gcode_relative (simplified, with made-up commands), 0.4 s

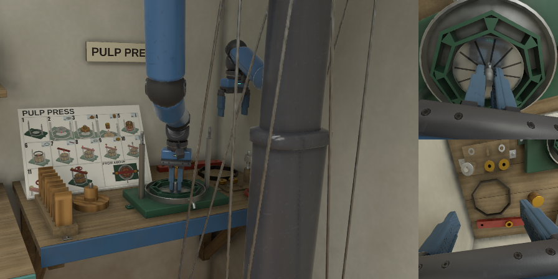R 484 -277 1002, 0 0 -100, 0 100 0, 94. L 389 3 792, 0 1 -100, 54 84 0, 15. Base. Camera -803 650 1270, 82 -53 -23, -53 -85 5

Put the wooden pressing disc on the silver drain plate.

T2 G91 G1 X-0.7 Y0.0 Z5.8 A0.0 B0.0 C0.0 S28.1
